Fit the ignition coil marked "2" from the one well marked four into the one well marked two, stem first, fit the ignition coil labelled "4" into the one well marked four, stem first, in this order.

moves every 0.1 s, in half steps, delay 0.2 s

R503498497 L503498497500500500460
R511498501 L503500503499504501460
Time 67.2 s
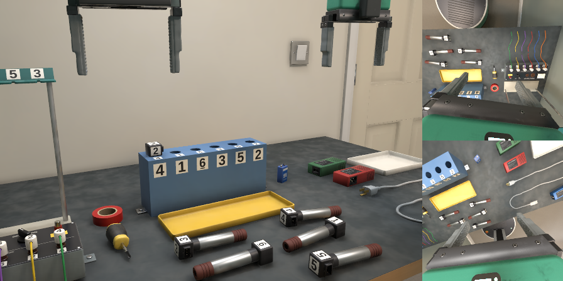C514 R571507432500600500597500525110e663456423 L473506373500600500403500475110e441465285

R527498506 L502504514497508503460
R548498511 L504510531494516503476
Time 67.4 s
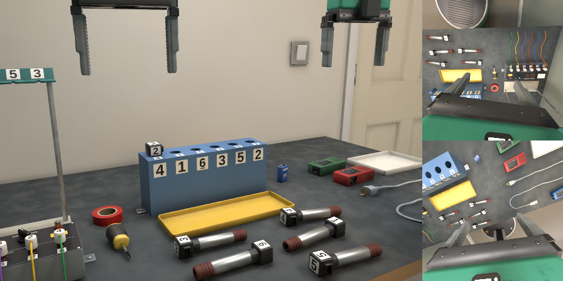C514 R571507432501600500597499525110e663456423 L473506373500600500403500475091e441465285

R564500515 L503516548490526504500
R560500516 L503518557487530506500
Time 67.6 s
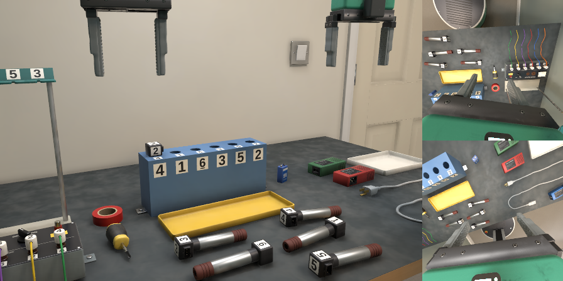C514 R574507433501600500597499525110e666456423 L473507375499600499402499479059e441464288

R542498511 L502520562487532506500
R521498503 L500522562488534505500
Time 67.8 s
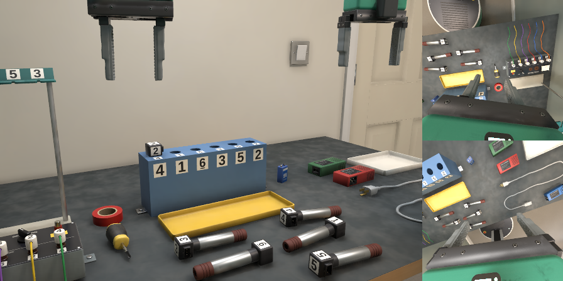C514 R581508435500600500597500525110e672456422 L473509381497600494401497490056e441461294

R509498498 L500522559490534507500e519478587
R503498497 L500520559488534508500e522478585
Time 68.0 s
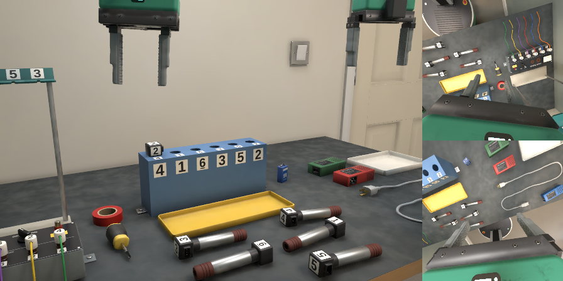C514 R585508436500600500597500525110e676457422 L473512388494599489400494503056e442459304

L501518561488534508500e527484586
L502520562487534506500e529492587
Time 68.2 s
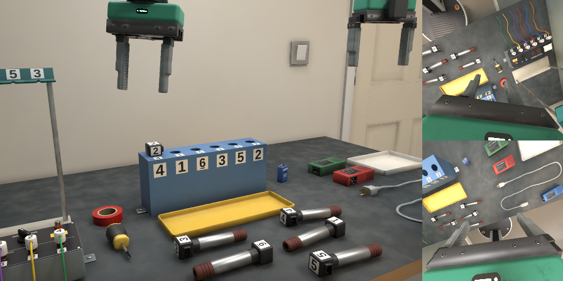C514 R585508436500600500597499525110e677457422 L473515395490599486402492516056e444457313

L501522564487534506500e532496584
L501522564488534505500
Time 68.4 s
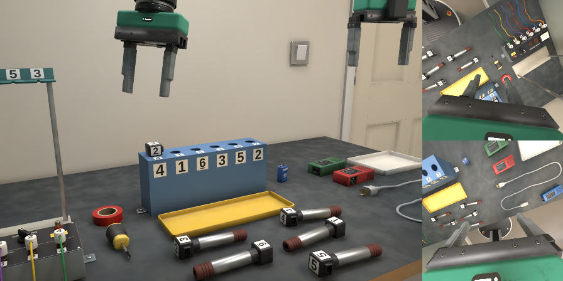C514 R585508436501600500597499525110e677457422 L473517402486597483405491529056e447455322

L500520562490534507500
L501520561488532508500
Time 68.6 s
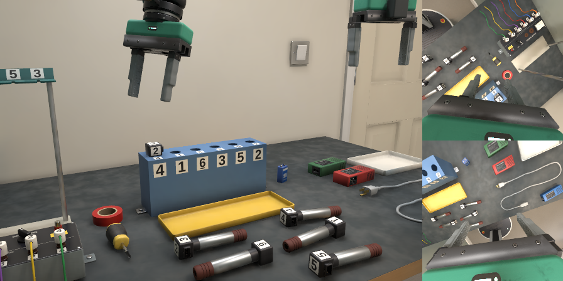C514 R585508436501600500597499525110e677457422 L473520409481596479410491542056e450454331

L500524559487532506500
L498528558488534505500
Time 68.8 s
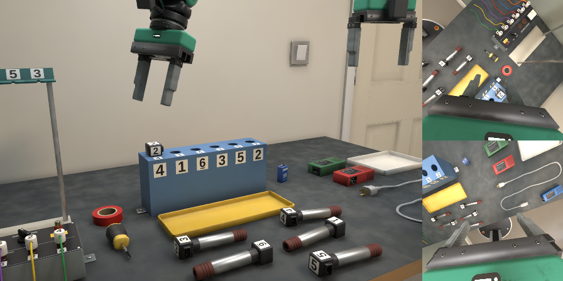C514 R585508436501600500597499525110e677457422 L472522417476595478416491553056e454455339

L500532554490534507500e545512565
L500536551488534508500
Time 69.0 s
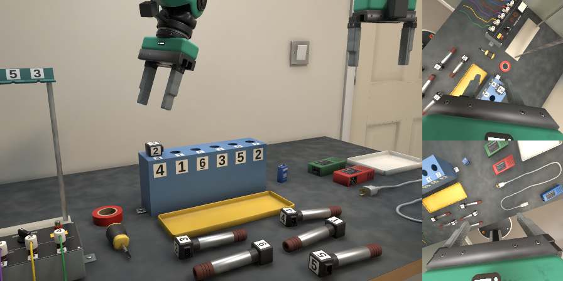C514 R585508436501600500597499525110e677457422 L472526423472593476423493564056e459456347

L499540547488534508500
L499542541490532507500
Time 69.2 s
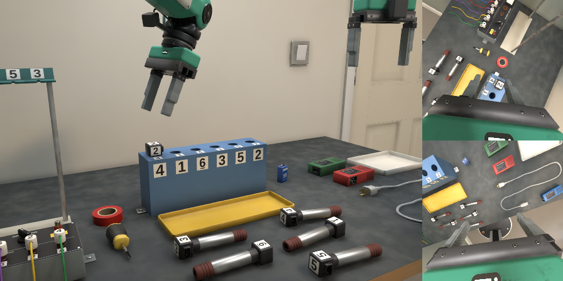C514 R585508436501600500597499525110e677457422 L472530430466591476433495574056e463457353

L498540534491528505500
L499532525493520504500
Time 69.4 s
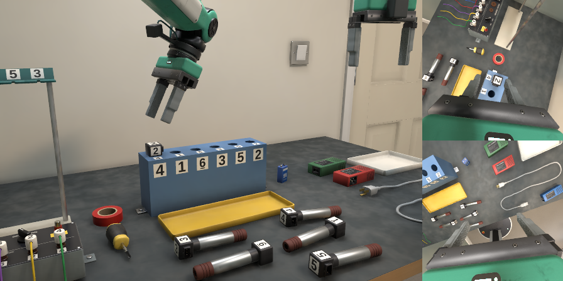C514 R585508436501600500597499525110e677457422 L472534435461589476443497582056e468459359

L501520516496514504500
L501510507499508501500
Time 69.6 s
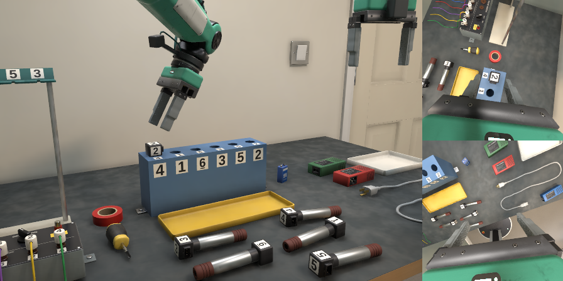C514 R585508436501600500597499525110e677457422 L472539439457587477451499587056e471462364

hold
hold
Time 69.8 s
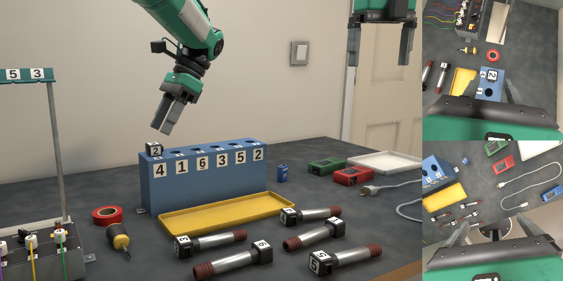C514 R585508436501600500597499525110e677457422 L472541440455586477455500589056e473464366

hold
hold
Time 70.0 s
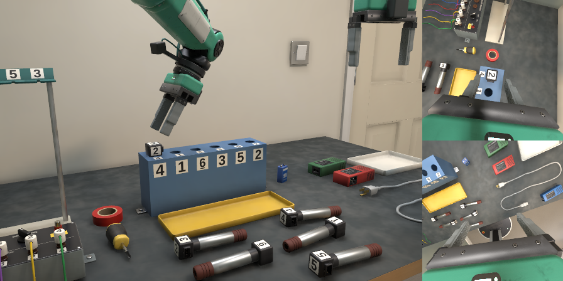C514 R585508436500600500597499525110e677457422 L472541440455587477455500589056e473464366

hold
R503496497 L503494494
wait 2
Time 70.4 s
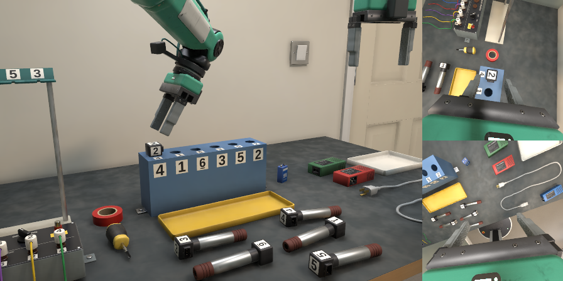C514 R585508436500600500597499525110e677457422 L472541440455587478455500589056e473464366

L501498499
hold
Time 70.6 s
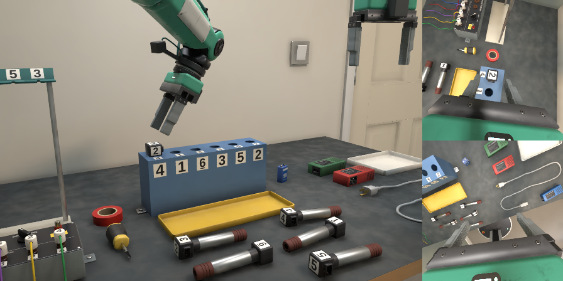C514 R585507436500600500597500525110e677457422 L472541440455587478455500589056e473464366

hold
hold
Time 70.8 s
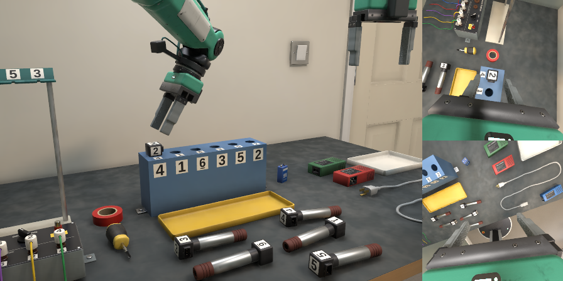C514 R585507436500600500597499525110e677457422 L472541440455587478455500589056e473464366

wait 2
L499510496
L495524491
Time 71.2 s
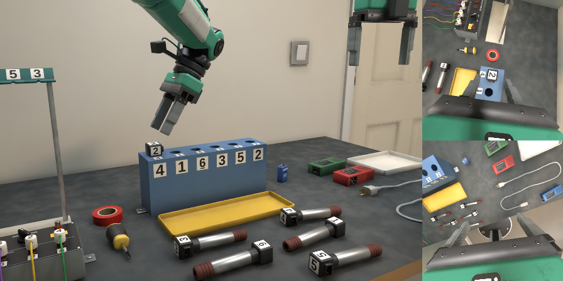C514 R585507436500600500597499525110e677457422 L472541440455587478455500589056e473464366

L489538488e503518506
L485542486
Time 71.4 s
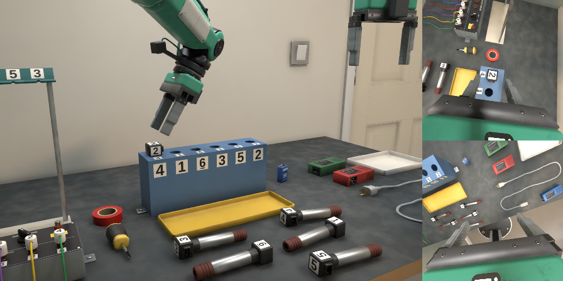C514 R585507436500600500597500525110e677457422 L472542440455587478455500589056e473465366

L488534489
L490520492
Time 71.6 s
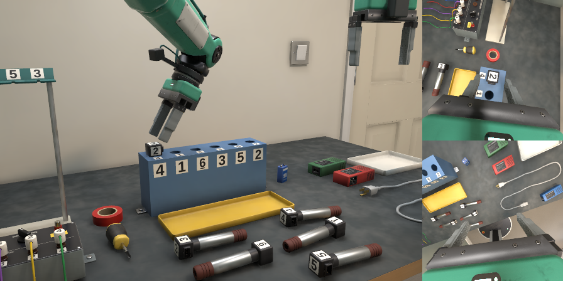C514 R585507436500600500597499525110e677457422 L471546439455587477455500589056e473466365

L496508496500502500500
R503498497
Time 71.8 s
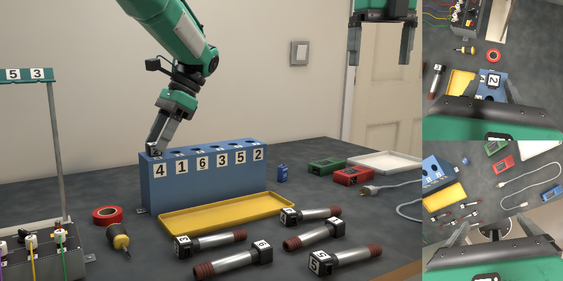C514 R585507436501600500597499525110e677456422 L469550438455587477455500589056e472468365

hold
L503496497500500500460
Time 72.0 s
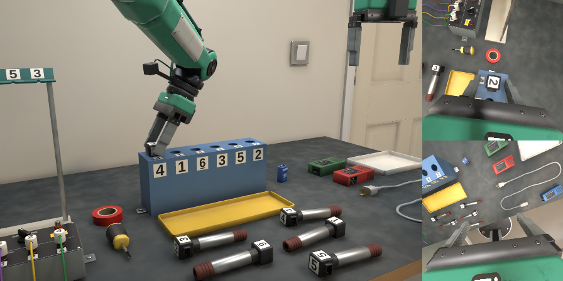C514 R585507436501600500597499525110e677456422 L468552438455587478455500590056e472469365

L501496499500500500460
L501498499500500500460
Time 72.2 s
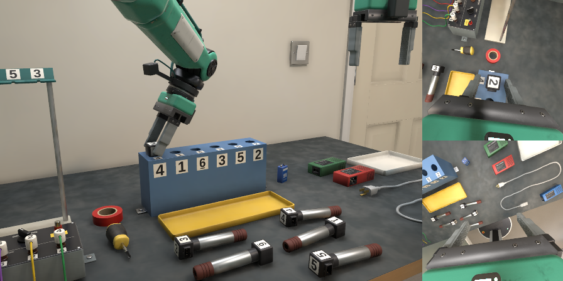C514 R586507436501600500597499525110e677456422 L468552438455587478456500590056e472469365

L501498499501500501468
hold
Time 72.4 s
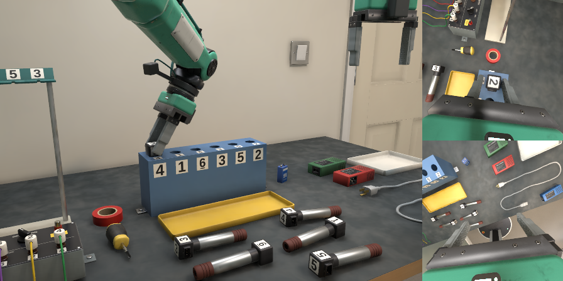C514 R586507436500600500597499525110e677456422 L468551438455587478456500590032e472469365

L503498497500500500500
hold
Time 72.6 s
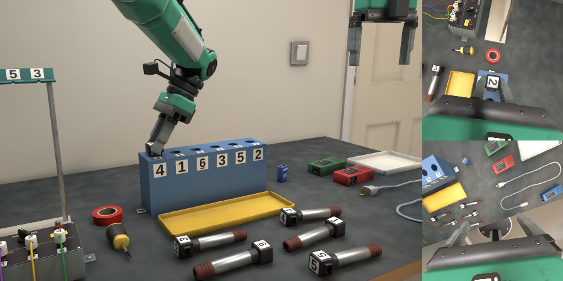C514 R586507436500600500597499525110e677456422 L468551438455587478456500590029e472469365

hold
hold
L501482499
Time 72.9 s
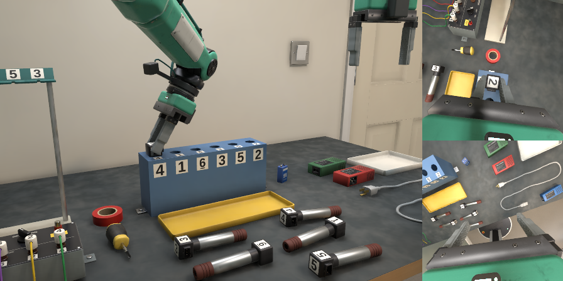C514 R585507436501600500597499525110e677457422 L468551438455587478456500590029e472469365

L503462497
L503436497
L503416497e500462494
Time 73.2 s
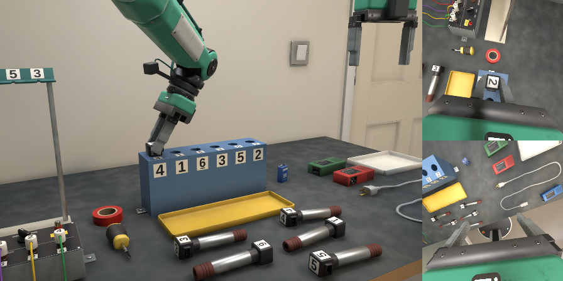C514 R585507436501600500597499525110e677457422 L468551438455587478456500590029e471468365

L503408497e503456494
L503408497e504460496
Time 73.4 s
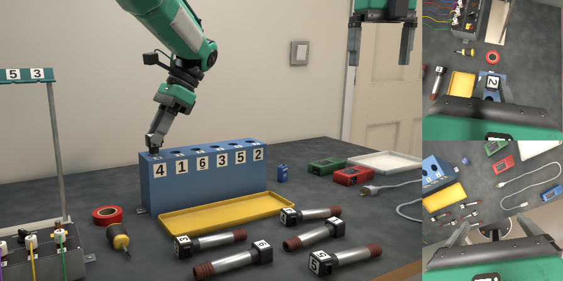C514 R585507436501600500597499525110e677456422 L468544438455587478456500590029e471465363

L504410499e506464497
L511412501e511462501
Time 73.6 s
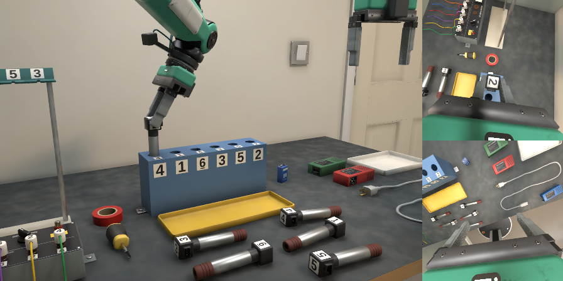C514 R585507436501600500597499525110e677457422 L468535438455587478456500590029e470460362

L536426513
L561446529
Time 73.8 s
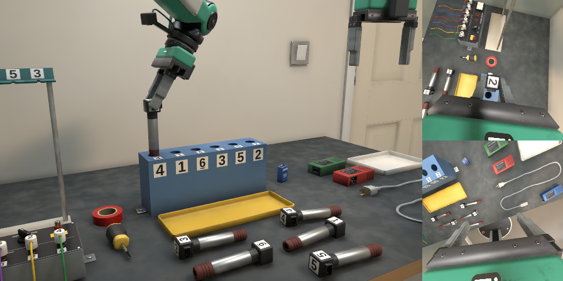C514 R585507436501600500597499525110e677457422 L468525438455586478456500590029e470455361

L581470540
L592490546
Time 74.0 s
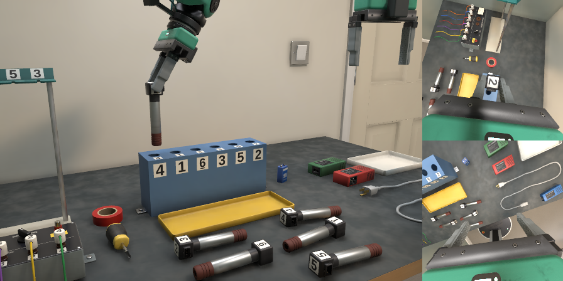C514 R585507436501600500597499525110e677457422 L471517439455587478456500590029e472451362

L595498546e576510561
L594498545e582508558
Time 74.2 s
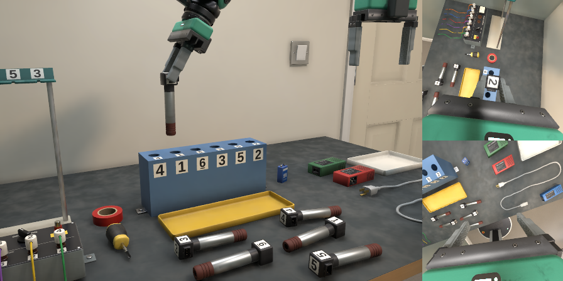C514 R585507436501600500597499525110e677457422 L480513443455587478456500590029e477451366

L595494546e586514554
L594496545e591522553
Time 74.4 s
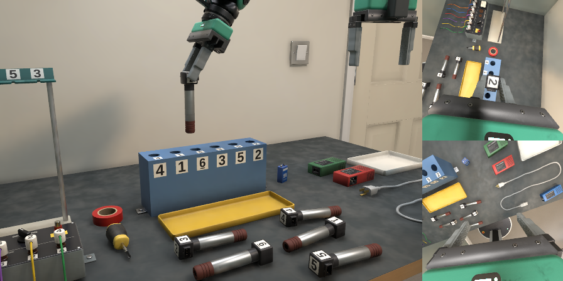C514 R586507436501600500597499525110e677457422 L490514449455586477456501590029e485452372

L594498545e599522551
L591500544
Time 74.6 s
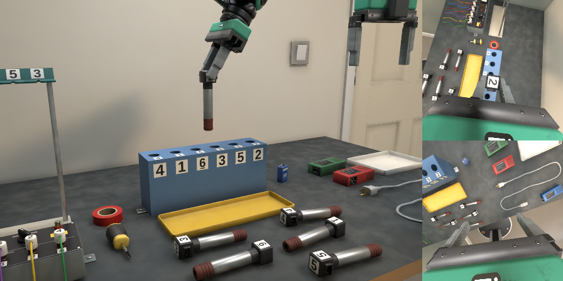C514 R586507436501600500597499525110e677457422 L500513454455586477456500590029e494452378

L579510537
L561522526
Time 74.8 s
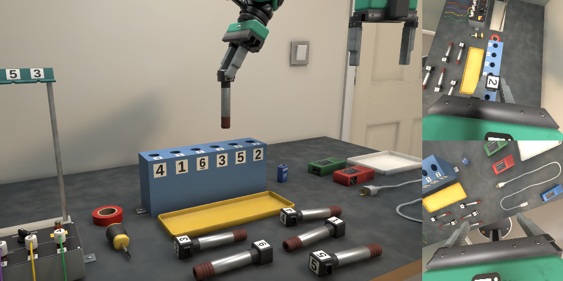C514 R586507436501600500597499525110e677457422 L511513459455586477456501590029e504454383

L532526512
L510522502
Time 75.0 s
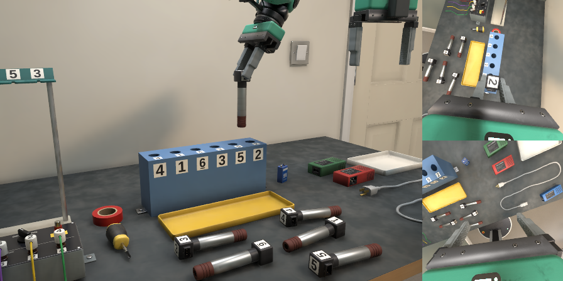C514 R586507436500600500597500525110e677457422 L520515464455586477456501590029e514458387

L499512496
L499502496
